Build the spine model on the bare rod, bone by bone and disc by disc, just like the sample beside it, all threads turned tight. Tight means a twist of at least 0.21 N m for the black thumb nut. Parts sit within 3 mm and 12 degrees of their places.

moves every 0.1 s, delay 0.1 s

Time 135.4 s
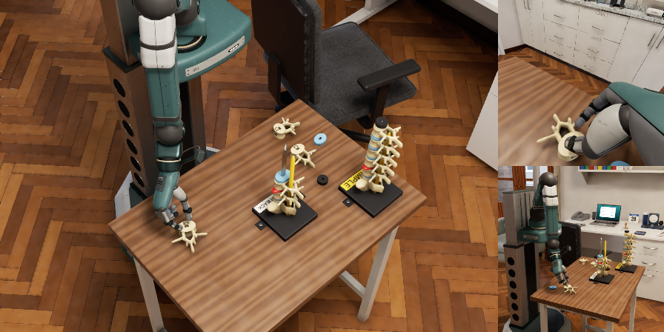C551 R460840479546584471435509424009t515530625i515564625m507544574e452707529

R502502506490511488500
R501502503495505494500
R500501500498502498500
hold
hold
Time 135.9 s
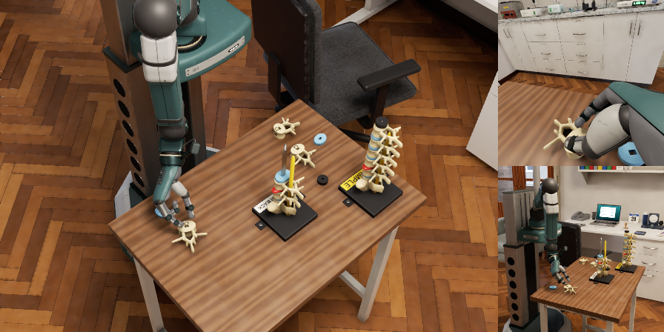C551 R460840481553571454426511433009t515530625i515564625m507544574e452714523

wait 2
R500501500500499501500t500489500i500511500
R500503500501498502500t500484500i500516500
R500505499503498503500
R500506499504497503500
R500507499504497503500
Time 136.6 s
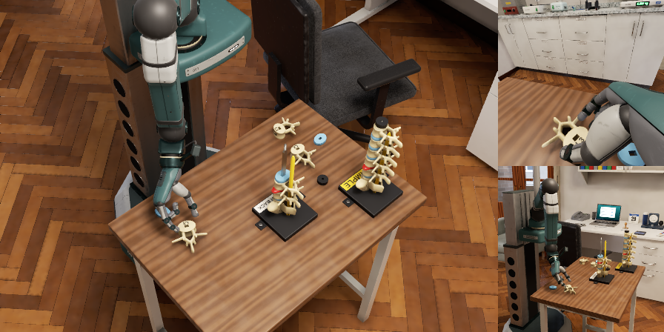C551 R460842481551574457428510432031t515515625i515579625m507544574e452714523

R500509500503497503500
R500511500502498502500
R500513500
R500511500
R500507500
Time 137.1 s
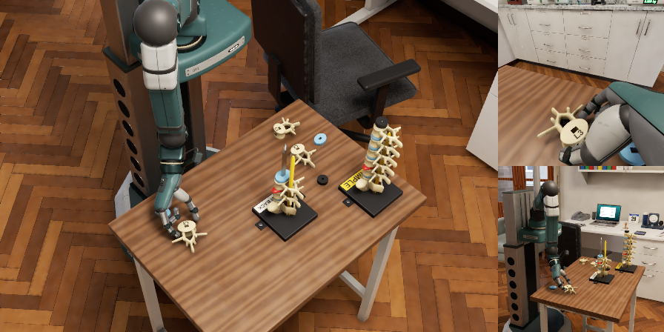C551 R460848481550578462430510430033t515514625i515580625m507544574e452718521

hold
hold
hold
Rt500506500i500495500
hold
Rt500506500i500495500
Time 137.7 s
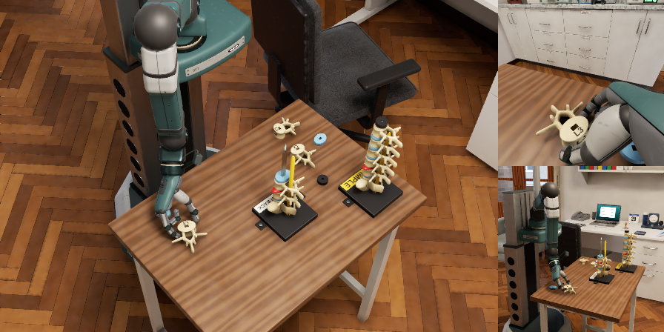C551 R460849481550577461430510430029t515516625i515577625m507544574e452719520

Rt500505500i500495500
Rt500505500i500495500
Rt500503499i500497499
Rt501510498i501490498m500500497
Rt501517496i502483496
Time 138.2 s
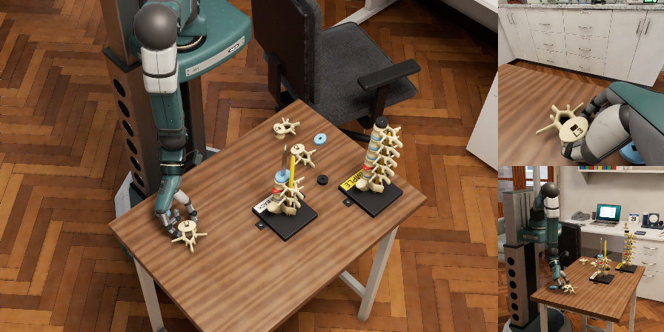C551 R460849481550577461430510430023t515520625i515574625m507544574e452719520

Rt501519495i502481496m500500497
Rt501520495i502480495m500500497
Rm500500497
Rm500500497
Rm500500497
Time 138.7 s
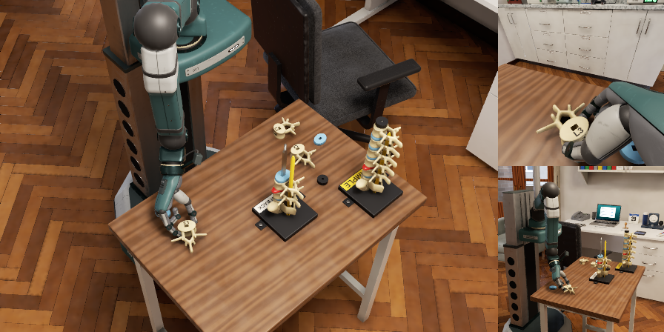C551 R460849481550577461430510430021t515522624i515572625m507544569e452719520

R500497500
R500493500m500500497
R505483500501498500500
R512471502503496501500m500500497
R521459504505493501500
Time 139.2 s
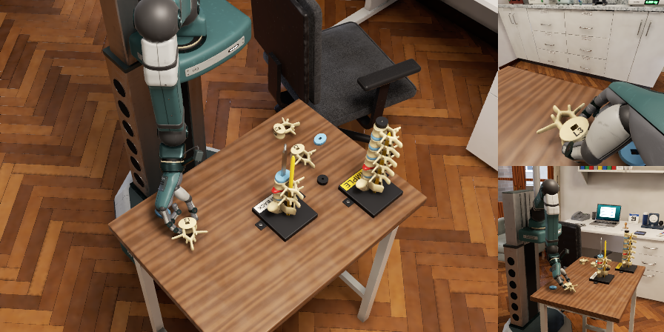C551 R463842481551578464432511428021t515522624i515572625m507544565e454711525

R529452505507491502500
R535448505508489502500m500501499
R537446506509488502500
R538446506508488502500
R539446507507489502500
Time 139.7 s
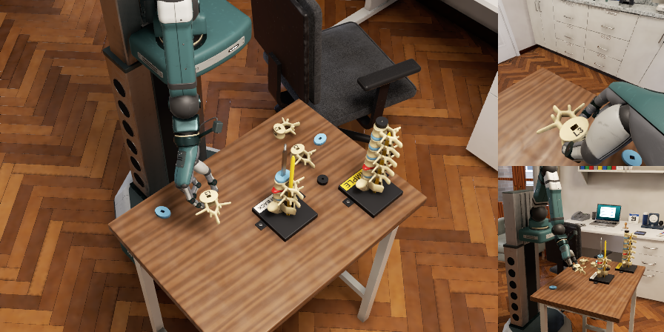C551 R479815485552584485445519418022t515522624i515572625m507545563e460687554

R540447508503491500500
R540448510497493496500
R540449512492496493500
R540451514488497490500
R543458514489494490500
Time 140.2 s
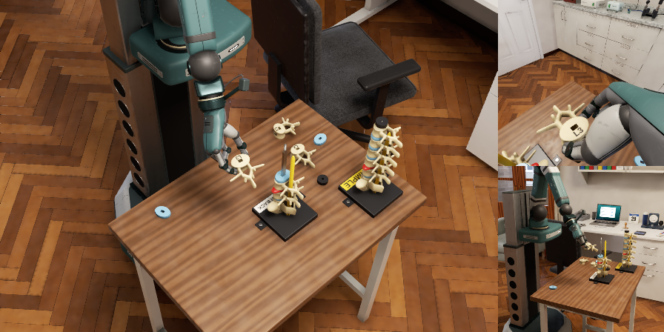C551 R497790490558580487456518412022t515522624i515572625m507545563e460678576

R549467514492489495500
R548480511496486500500
R542492509499486503500
R531501506500490503500
R517504504501494502500
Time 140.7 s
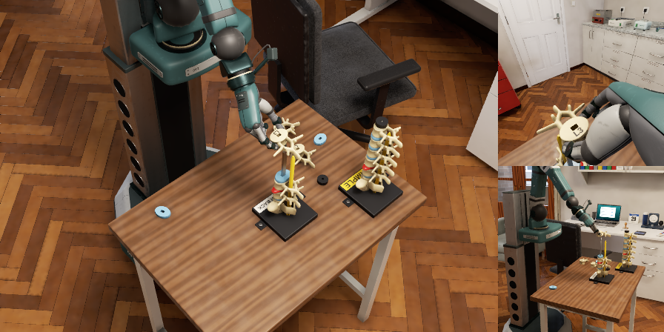C551 R518778496563577491475510404022t515522624i515572625m507545563e459677586

R506504502t500519495
R502502501
hold
hold
hold
R500501500499500499500
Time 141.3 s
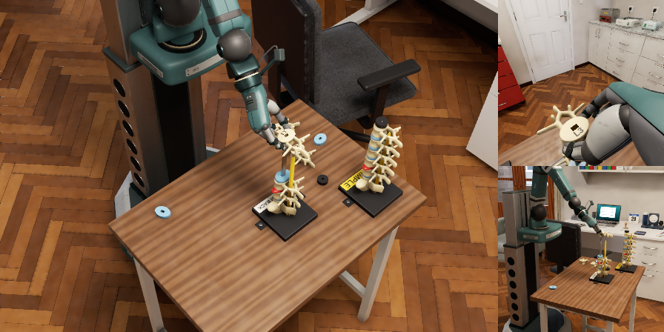C551 R521780497563578494477511403021t514522624i515572625m507545563e461677584

R499502500498500499500
R499504500
R500505500499500500500
R500505500499500500500
R500503500
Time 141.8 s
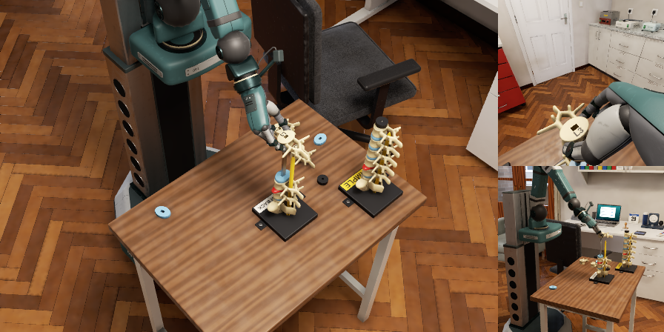C551 R521781497563577492478509403021t514522624i515572625m507545563e461677583

hold
hold
R500503500500501499500
R500506500499501498500
R499509500498503496500
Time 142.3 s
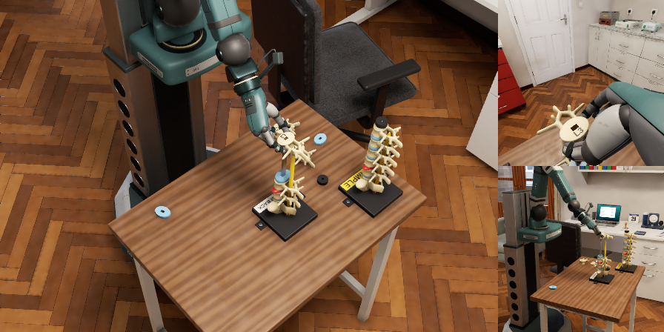C551 R521783497564576492477509403022t514522624i515572625m507545563e462677582

R499512501498504494500
R499515501499503495500
R500517500
R500523500
R500529500
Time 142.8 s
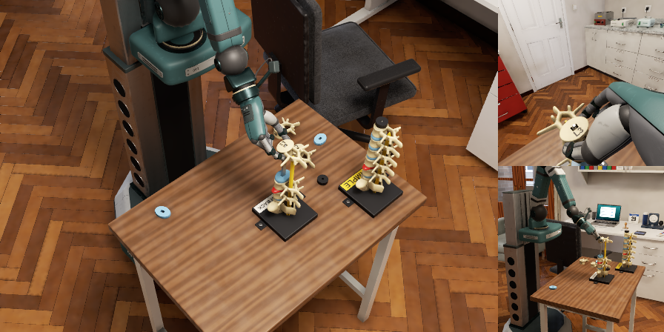C551 R521790497569572487474508404022t514522624i514572625m507545563e465679575

R500534500
R500535500
R499531500
R499524500
R500516500
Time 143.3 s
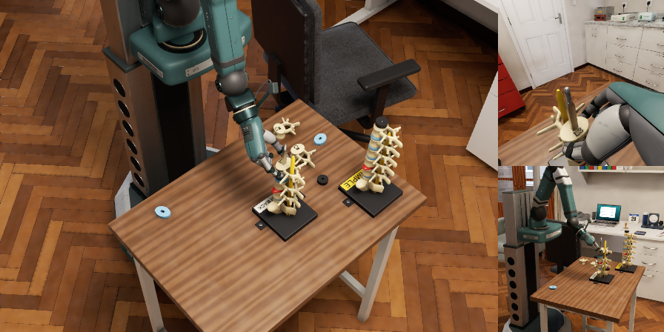C551 R521808497569572487474508404021t514522624i514572625m507545563e476687558

R500508500
R499503500
hold
hold
R500500500t500514497i502485497
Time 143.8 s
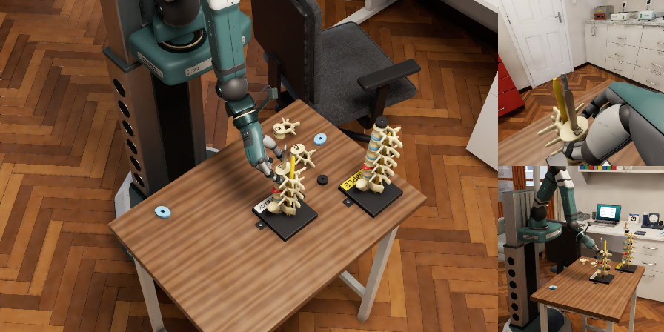C551 R521810497569572487474508404022t514522624i515572625m507545563e477689555

Rt500505499i501495499
Rt500499500i500501500
Rt500497500i500503500
Rt500495500i500505500
Rt500493500i500506500m500499505
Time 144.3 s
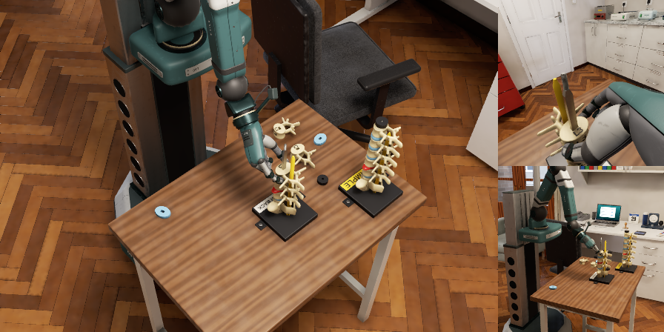C551 R521810497569572487474508404026t514519624i514575625m507545563e477689555

Rt501495500i501504500m500498507
Rm500498508
Rm500500506
Rm500501504
hold
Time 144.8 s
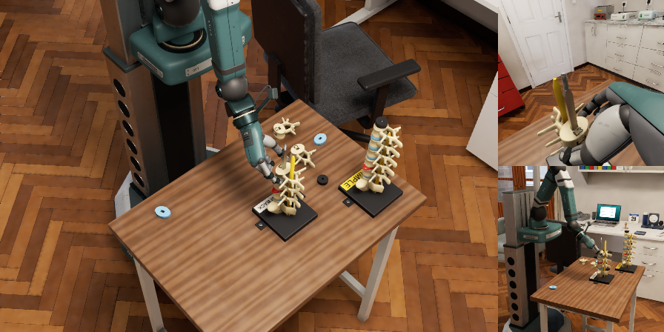C551 R521810497569572487474508404032t515514624i515580625m507543572e477689555

hold
R498496500m500500501
R495491500500501500500
R486486499500503500500
R476486498500504502500
R468497496500502507500
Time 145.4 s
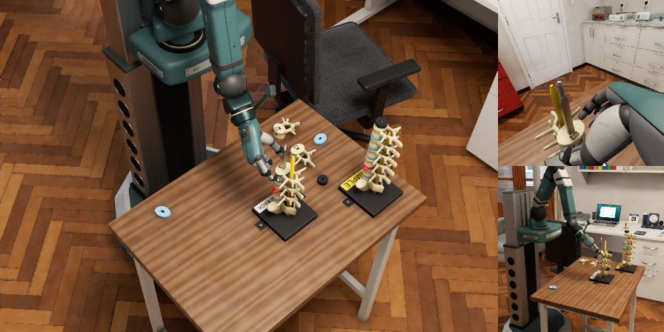C551 R517806496568572485471508405033t515514624i515580625m507544574e472685560

R463512494501499513500
R462527491504495520500
R460536490508491523500
R454537493510493521500
R447532497510498516500
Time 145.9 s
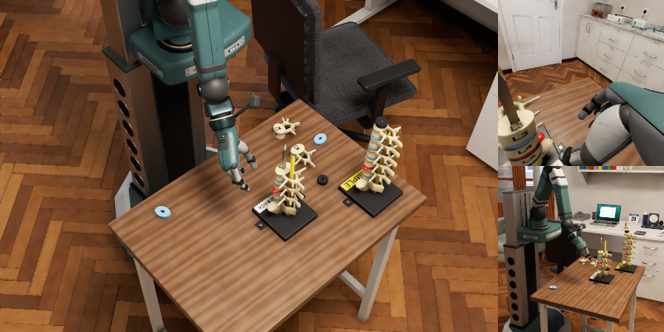C551 R499816494547588493475506403033t515514624i515580625m507544574e468687555

R441528501505503510500
R439526503500507507500
R438526503497508506500
R438525502497509506500
R440524503497509506500
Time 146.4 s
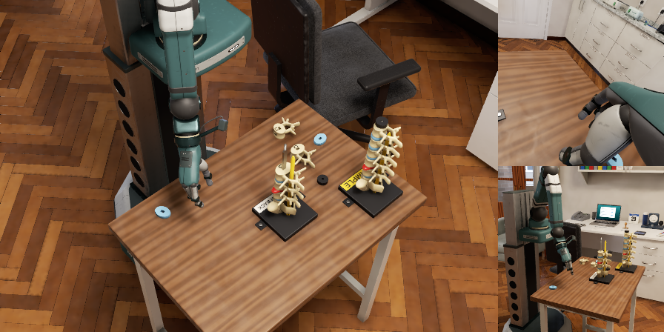C551 R470832494529596497468507405033t515514624i515580625m507544574e459694542

R444523503497509505500
R457517503497507504500
R470511502498505503500
R483505501
R493502500
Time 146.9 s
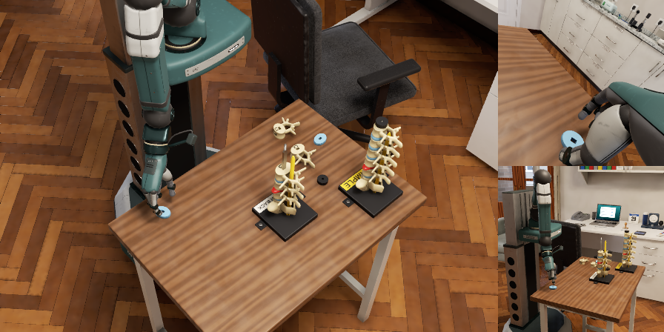C551 R446842495521597490456501410033t515514624i515580625m507544574e445703533

hold
hold
hold
hold
R499505500t500505500i500495500
R499511500
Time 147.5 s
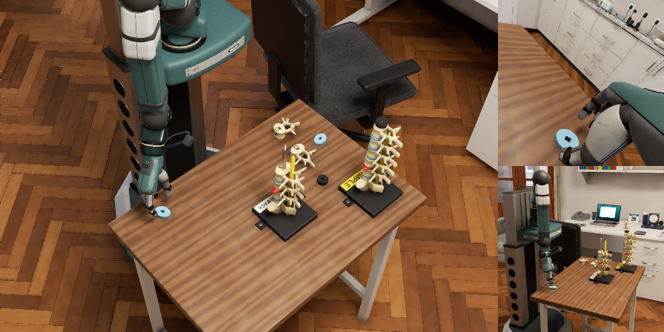C551 R444843494520597490455500411033t515514624i515580625m507544574e444704532

R500516500500500500500t500505500i500495500
R500517500t500504500i500496500
R500514500t500501500i500499500
R500509500t500506499i500494499m500500499
R500504500t500499500i500501500m499500500
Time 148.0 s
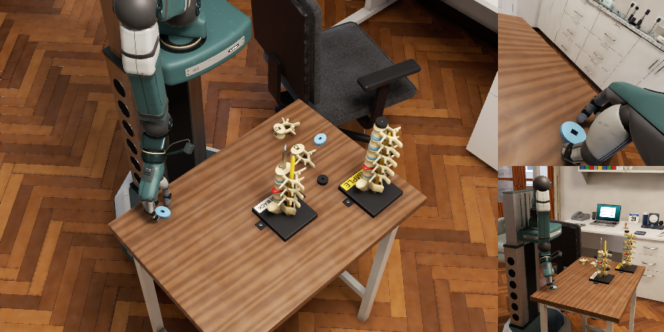C551 R444850494520597490455500411024t515520624i516573625m507544574e443711527

Rt500499500
Rt500497501m500500501
hold
Rt500504500i500496500
Rt500505500
Rt500505500
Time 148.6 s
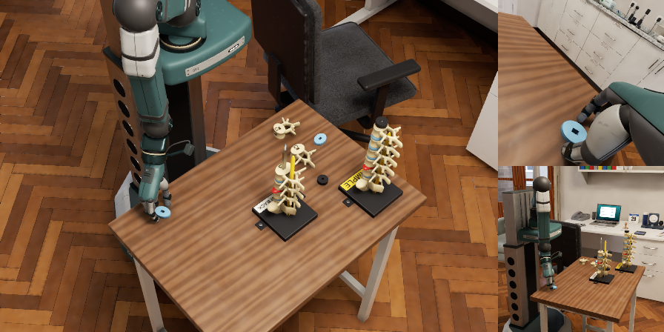C551 R444851494520597490455500411023t515520624i516574625m506544574e443712526

Rt500504500i500496500
Rt500504500
R500501500t500502500i500501500
Rt500504499i500498499m500500499
Rt500505499i500496499m500500497
Ri500494499
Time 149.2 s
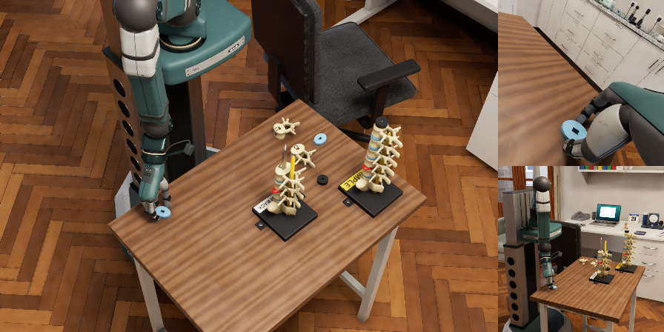C551 R444851495520597490455500411017t516525624i516570625m506544574e443712526

R500501499501496503500m500500497
R501500499502492506500t500505499m500500497
R502500499503486510500t499505499m500500497
R502500498504480514500m500500497
R503500499504477516500
